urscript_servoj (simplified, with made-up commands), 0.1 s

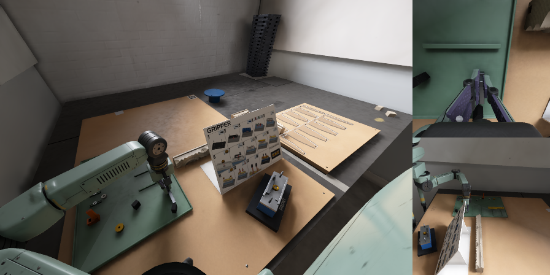R joints -52 93 87 125 85 90 105, 612 -77 37, 0 -1 -100, 3 -100 1, 6. Torso joints 607. Base. Camera 230 -45 577, 67 -41 -62, -52 -86 0
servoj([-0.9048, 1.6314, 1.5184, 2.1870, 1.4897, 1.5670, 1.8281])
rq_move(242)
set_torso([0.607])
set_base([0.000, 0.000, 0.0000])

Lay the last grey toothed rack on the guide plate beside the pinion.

servoj([-0.9054, 1.6501, 1.4836, 2.1829, 1.4545, 1.5845, 1.8292])
rq_move(254)
